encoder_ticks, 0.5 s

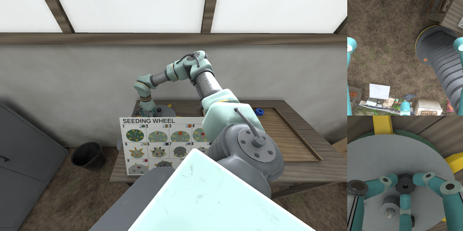R joints 97 49 -122 86 -105 75 -144, 527 -361 892, 0 0 -100, 92 -38 0, 28, tips 0 -21 147, 19 11 147, -19 12 147. L joints 117 35 -92 91 -114 128 -78, 496 190 1209, 0 0 -100, 0 -100 0, 142, tips 0 82 147, 71 -41 147, -71 -41 147. Torso joints 410. Base. Head -50 46. Camera 78 -63 1446, 44 -53 -72, -77 -64 0
3151,2608,661,3032,858,2902,409,28,0,-21,147,19,11,147,-19,12,147,3377,2448,996,3081,754,3507,1157,142,0,82,147,71,-41,147,-71,-41,147,410,0,0,2048,1479,2571

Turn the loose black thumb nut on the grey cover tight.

3128,2620,714,3031,826,2947,1269,11,0,-13,144,9,5,142,-10,5,142,3385,2446,994,3074,756,3513,1150,142,0,82,147,71,-41,147,-71,-41,147,405,0,0,2048,1479,2571
